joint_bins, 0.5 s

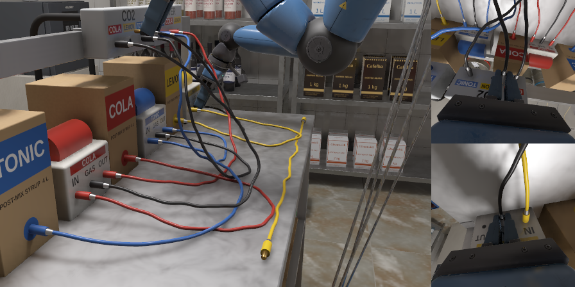R joints 14 12 82 6 -69 -14, 592 -318 50, 42 0 -91, 1 100 0, 12. L joints -13 18 122 -6 -112 9, 556 131 305, 48 -1 -88, 1 100 -1, 12. Torso joints 753. Base. Camera 209 966 364, 24 -92 -31, -97 -25 0

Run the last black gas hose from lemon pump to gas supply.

128 128 128 128 128 128 73 122 139 99 127 135 135 1 128 128 128 128
